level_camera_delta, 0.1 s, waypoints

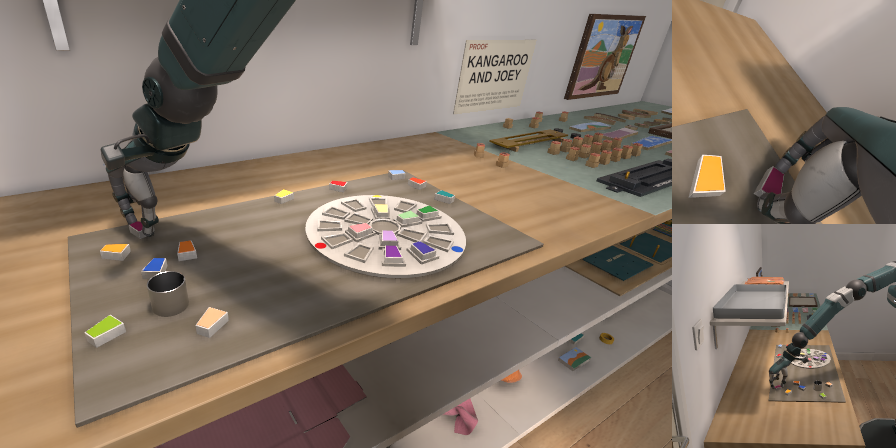R -276 294 523, -4 100 -1, -80 -3 60, 14, tips 15 26 124, 15 68 125, 7 43 67. Base. Camera 318, 2 48 88, 100 -4 0

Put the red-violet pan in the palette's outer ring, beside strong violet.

R501502501473548532486t501505499i501495499m500500500 B500500500
